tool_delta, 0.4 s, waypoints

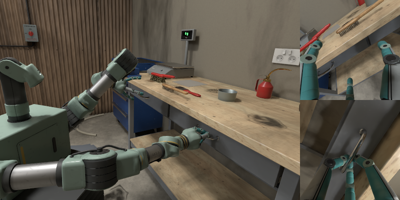R 266 392 745, 77 9 63, 8 -100 4, 0, tips 0 -9 148, 6 3 148, -6 3 148. L -68 288 1099, 90 30 32, 33 0 -94, 142, tips 0 82 147, 71 -41 147, -71 -41 147. Camera 447, 1 30 95, 100 -3 0

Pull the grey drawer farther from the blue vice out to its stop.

R507497465502499500542t500531478i465479465m536480465 L500500500500500500500
